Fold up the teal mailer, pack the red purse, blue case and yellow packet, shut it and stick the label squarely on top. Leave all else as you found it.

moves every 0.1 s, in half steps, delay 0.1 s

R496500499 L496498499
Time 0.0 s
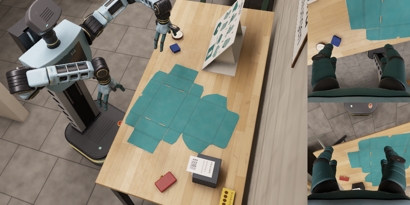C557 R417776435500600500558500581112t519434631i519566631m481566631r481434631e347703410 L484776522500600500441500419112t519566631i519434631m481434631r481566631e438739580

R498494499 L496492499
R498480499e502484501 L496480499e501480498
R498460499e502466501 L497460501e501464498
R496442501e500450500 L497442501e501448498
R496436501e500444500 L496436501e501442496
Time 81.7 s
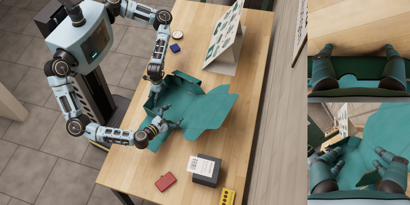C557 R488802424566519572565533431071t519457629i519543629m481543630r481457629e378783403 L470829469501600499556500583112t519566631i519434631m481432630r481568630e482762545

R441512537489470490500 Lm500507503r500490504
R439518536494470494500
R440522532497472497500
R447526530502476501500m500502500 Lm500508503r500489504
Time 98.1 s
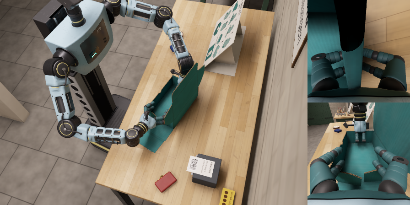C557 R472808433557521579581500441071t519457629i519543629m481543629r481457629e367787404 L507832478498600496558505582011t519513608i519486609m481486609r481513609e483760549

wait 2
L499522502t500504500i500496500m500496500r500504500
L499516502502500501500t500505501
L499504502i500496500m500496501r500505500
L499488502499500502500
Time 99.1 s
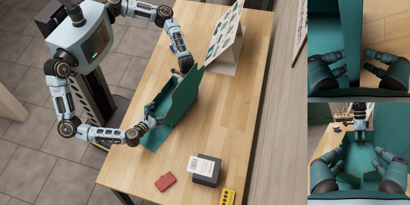C557 R473808433557521579581500441071t519457629i519543629m481541629r481455629e366787403 L507830478497600496558506582022t519519609i519481609m481481609r481519609e483759551

hold
hold
Rm500502500r500503500
Rm500503500
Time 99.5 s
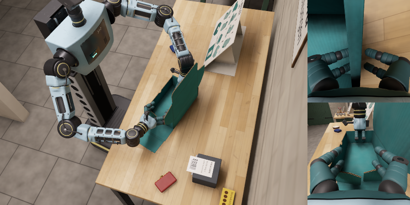C557 R473808433557521579581501441071t519457629i519543629m481542629r481456629e366786403 L507830478497600496558505582022t519519609i519481609m481481609r481519609e483759551

L500502500
Rr500503500 L502504501
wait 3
Rm500503500
hold
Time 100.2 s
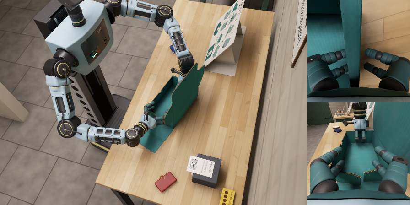C557 R472808433557521579581500441071t519457629i519543629m481543629r481457629e366786403 L507830478497600496558505582022t519519609i519481609m481481609r481519609e483759551

Rt500498502i500502502m500505502r500501502 Lm500501500
Rr500500503 L500506500t500497499i500504498m500504498r500496498
R498510499t500497502i500503502m500507502r500498503 L500512500503500499500t500494497i500509495m500509495r500491495
Lt500492495i500513492m500513492r500487492
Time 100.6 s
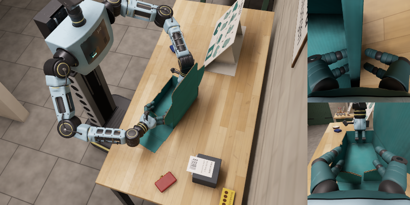C557 R472808433557521579581500441076t519454631i519546631m481545632r481455632e366786403 L507831478497600496558505582014t519515607i519485607m481486607r481514606e483760550

R498508499t500499500i500501500m500506500r500499501 L500508500503500499500t500495496i500509494m500509494r500491494
L502510501t500503503i500495504m500495504r500505504
Rm500505499r500499500 L501514503503500499500i500492506m500492506r500508506
Rm500505499 L501522503i500491506m500491506r500509506
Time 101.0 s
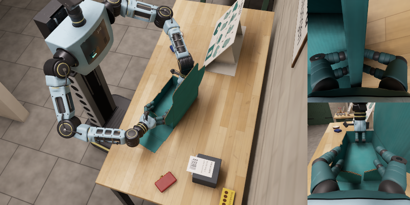C557 R472808433557521579581500441077t519453631i519546631m481547632r481454632e366786403 L507832478498600497558504582014t519515608i519486607m481486608r481514607e483760549

Rr500499499 L499524502503500499500i500496503m500493504r500504503
L499528502i500499500m500497501r500501500
L499532502i500501499m500501499r500499499
Rm500501499 Lm500503498
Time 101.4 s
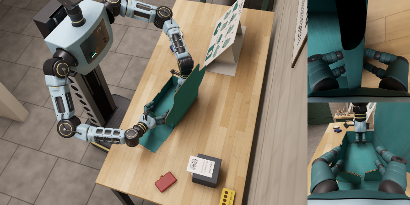C557 R472808433557521579581500441077t519453631i519546631m481550631r481453631e366786404 L507832478499600497558503582019t519517609i519482609m481481610r481518609e483760549

hold
Rm500499500 Li500501500
hold
Rm500499501
Rm500498501
hold
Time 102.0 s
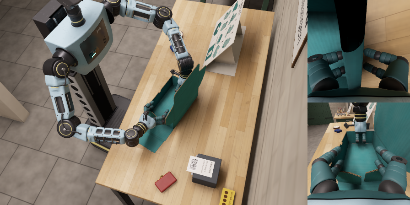C557 R472808433557521579581500441077t519453631i519546631m481549631r481453631e366786404 L507832478499600497558503582018t519517609i519483609m481483609r481517609e483760549

Rm500497500
Lt500495500i500505500m500505500r500495500
hold
Rm500498500 Lt500495500i500503500m500503500r500495500
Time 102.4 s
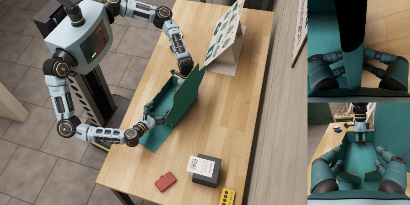C557 R472808433557521579581500441077t519453631i519546631m481547631r481453631e366786404 L507832478499600497558503582014t519515609i519484610m481484609r481516609e483760549

Lt500495500i500499499m500499499r500495500
Rm500498500 Lt500495500m500499499r500495500
Lt500500499r500495500
Lt500499499i500502499m500502499r500500499
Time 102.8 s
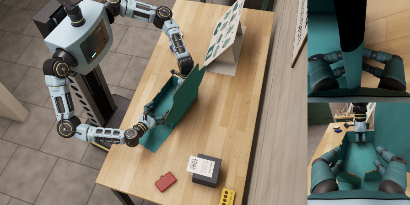C557 R472808433557521579581500441077t519453631i519546631m481546631r481453631e366786404 L507832478499600497558503582011t519511609i519483609m481483609r481510609e483760549

Rr500501499 Lt500494495i500512493m500511493r500492493
Lt500488490i500519485m500519485r500485485
Rr500501500 Lt500486487i500522480m500522480r500481481
Li500518484m500518484r500483483
Lt500488489r500483483
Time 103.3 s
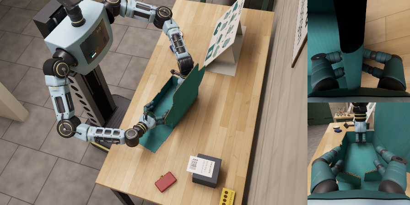C557 R472808433557521579581500441077t519453631i519546631m481546631r481453631e366786404 L507832478499600498558503582003t519508608i519489607m481489607r481508608e483760549

L499530502502500501500
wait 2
L499534502t500489490i500515486m500515486r500484485
L499536502504500499500t500491493i500512490m500512490r500488489
Rm500499501r500501501 L499540502t500494495i500508493m500508493r500491492
L499542502t500495496i500506495m500506495r500493494
L499542502504500499500t500496497i500505496m500505496r500495495
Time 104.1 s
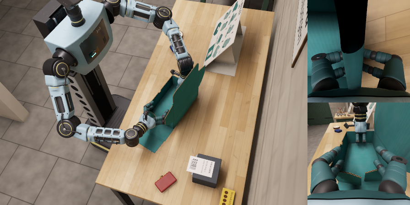C557 R472808433557521579581500441077t519453631i519546631m481547631r481454631e367786404 L507833478499600498558502582004t519508608i519488608m481488607r481508608e483760548

R507504498500500500500 L505504498500500500500t500497498i500504497m500504497r500496497
R507504498m500498500
hold
R502504501500500500500
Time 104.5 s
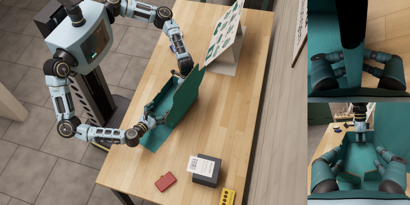C557 R472808433557521579581501441077t519453631i519546631m481545632r481453631e366786403 L508832477499600498558502581005t519509608i519488608m481488608r481509608e483760549

Rr500501500
Li500504497m500504497
Rm500501500 L499504502t500498499i500502499m500502499r500498499
L499502502t500501500i500499500m500499500r500501500
L500498500t500503500i500498500m500498500r500502500
Rm500501499 L500496500t500505500i500496500m500496500r500504500
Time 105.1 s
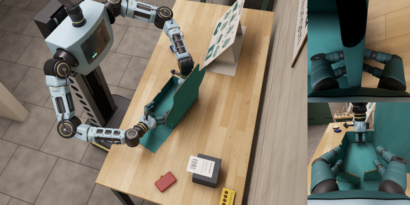C557 R473807433558521579581501441077t519453631i519546631m481545631r481453631e366786403 L508832477499600498558502581008t519510609i519486609m481486609r481510609e483760549

L500494500t500508500i500493500m500493500r500508500
Rm500502499r500502499 Li500493500m500493500
R497504501m500502500 Lt500504500i500498500m500497500
Lm500501500
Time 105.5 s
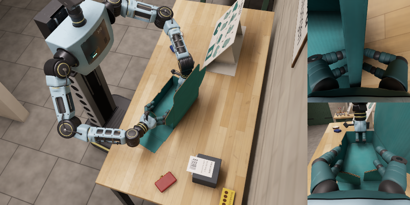C557 R473807433557521579581501441077t519453631i519546631m481546631r481453631e366786403 L508831477499600498558502582021t519517609i519480609m481480609r481516609e483760549

Rr500502500 Li500502500
hold
hold
R499496502r500502501
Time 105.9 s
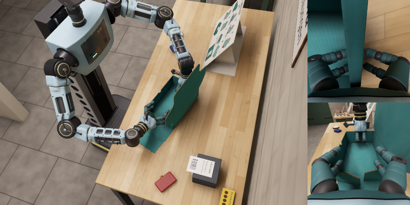C557 R472807433558521579581501441077t519453631i519546631m481547631r481453630e366786403 L508831477499600498558502582020t519518609i519482609m481482609r481518609e483760549

R499486502t500501500i500498500m500498500r500504501
R501470503i500499500r500503501
R501460504
R499466504t500501500r500499500
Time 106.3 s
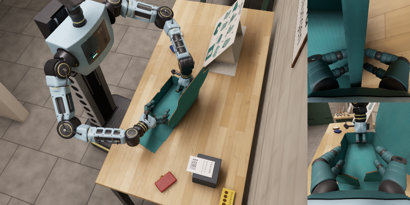C557 R473804433557521579581501441075t519454631i519545631m481546631r481456631e366785402 L508831477499600498558502582020t519518609i519482609m481482609r481518609e483760549

hold
hold
hold
hold
L499508502
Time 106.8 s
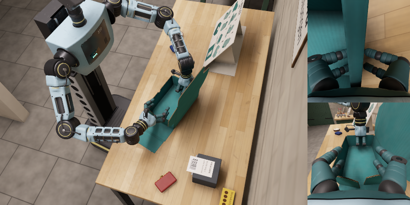C557 R473802433557521579581501441075t519455631i519545631m481545631r481455631e365785402 L508831477499600498558502582020t519518609i519482609m481482609r481518609e483760549

L497514503
L497520503
L497524503
L499530502
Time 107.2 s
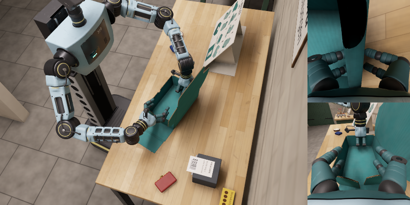C557 R472801433557521579581501441075t519455631i519545631m481545631r481455631e366785402 L508832477499600498558502582020t519518609i519482609m481482609r481518609e483760549

L499534502
hold
L499534504
hold
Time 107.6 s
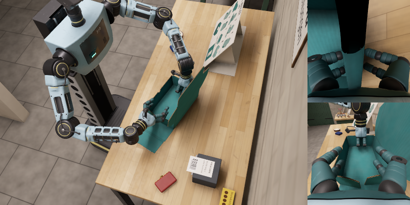C557 R472801433557521579581500441075t519455631i519545631m481545631r481455631e366785402 L508832477500600497558502581020t519518609i519482609m481482609r481518609e482761548

hold
R497478490495496496500t500502499i500498500m500498500r500501500 L499512504501500503500t500505500i500495500m500495500r500505500
R490460480488492492500t500506500i500490500m500489500r500509500 L497490503499502504500t500506500i500494500m500494500r500506500
R486460472479486486500t500502497i500497496m500497496r500503496 L497458501495502507500t500508503i500492503m500492503r500508503
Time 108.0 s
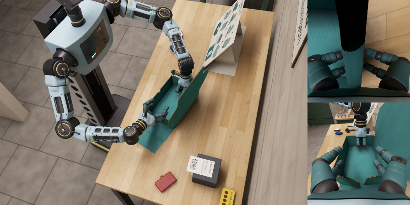C557 R472798431556523580582496443067t519458631i519541631m481540631r481458631e365784401 L508832477498600497558503581029t519523609i519478609m481478609r481522609e483761548

R484474473472480482500t500505499i500492500m500492499r500508500 L496424501489502509500t500504501i500496501m500496501r500505501
R481486476467476478500t500513498i500482499m500482497r500518499 L496388501480500514500t500507505i500492505m500492505r500508505e514460539
R480494478464476475500t500502495i500499495m500500495r500501495 L496372501475500517500i500494504m500494504r500506504
R483498477464476475500t500503499i500494498m500495499r500506498 L493380491480500516500t500513512i500486513m500486513r500514513
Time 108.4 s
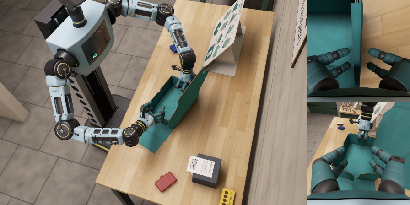C557 R469796427550530581587480454048t519467628i519531629m481530628r481469630e366781398 L508818477492599489558513580042t519529613i519471613m481472613r481529613e485756554

R485500476464476477500t500493497i500509494m500510495r500491494 L486398474t500508505i500492506m500492506r500508506
R486502474464474477500t500499498i500503499m500503499r500497499 L475426455497500503500t500512512i500487515m500487515r500513515
R484502473462474476500t500507497i500491498m500490497r500509498 L465452441506500496500t500507509i500493509m500493509r500507509
R481502474462474476500t500501494i500501495m500501495r500499495 L461476436514500490500t500515510i500485510m500485510r500515510
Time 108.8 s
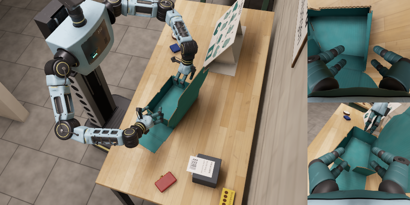C557 R467797423543540581588460472055t519464625i519535626m481535625r481465626e368778396 L505804471489598485557519580068t519542626i519458627m481458626r481542627e485751552

R481500476462476474500t500505499i500491497m500491497r500509497 L458496437520502486500t500504505i500495505m500495505r500505505
R483500477464476475500t500495497i500505493m500505494r500495493 L458508437522500484500t500513502i500486502m500486502r500514502
R483502475464476475500t500500499i500501499m500501499r500499499 L458516443520500484500t500516500i500482500m500482500r500517500
R485502476464476477500t500508496i500489497m500489497r500511497e502478488 L469512460515500486500t500516500i500484500m500484500r500516500
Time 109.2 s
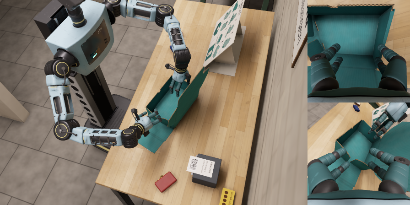C557 R464797419539550577583445494052t519464621i519532621m481532620r481467621e368776395 L498805461496600497558505581097t519557631i519444631m481444631r481556631e483750538

R484502478464476477500t500503497i500501499m500501499r500499499
R484500478464476477500t500505498i500492496m500492496r500509496
R484500480464474477500t500497497i500505495m500505495r500495495 L497500501
R482500479464474477500t500499497i500504497m500504497
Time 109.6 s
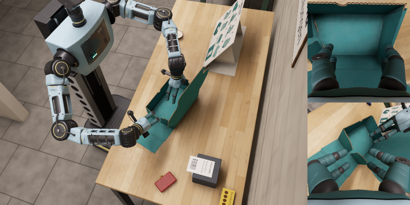C557 R462798415537560571574435517041t519470618i519527618m481527618r481474618e367772393 L496805458500600500559500581112t519566631i519434631m481434631r481566631e482749533

R483500477464476477500t500503497i500498498m500498498r500501499
R483500477462476476500t500502496i500500496m500500496r500500496
R483502477462476476500t500504498i500494497m500493497r500506497
R482502479462474476500t500501497i500500496m500500497r500500496
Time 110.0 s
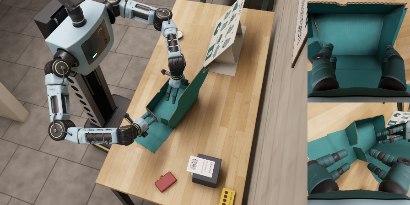C557 R458798410536571561559432543039t519472614i519527614m481526614r481473614e364770391 L496805458500600500559500581112t519566631i519434631m481434631r481566631e482749533

R484508480464476477500t500504497i500494497m500494497r500505497
R481524476465478486500t500501498i500500498m500501498r500499498
R476548471463484496500t500504498i500494497m500494497r500506497
R473576463463490508500t500500498i500501498m500501498r500500498
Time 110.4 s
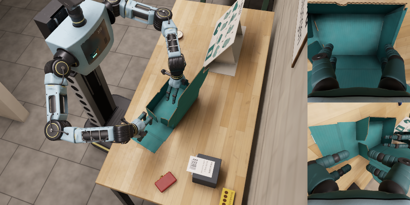C557 R455803405535579550548439563032t519475611i519523611m481523611r481476611e361768390 L496806458500600500559500581112t519566631i519434631m481434631r481566631e482749533

R469600460462494519500t500504498i500495497m500494497r500506497
R468616457459498526500t500501499i500500499m500500499r500500499
R467618461461500527500t500503498i500493496m500493496r500507496
R476586473472500520500t500500499i500501500m500502500r500499500
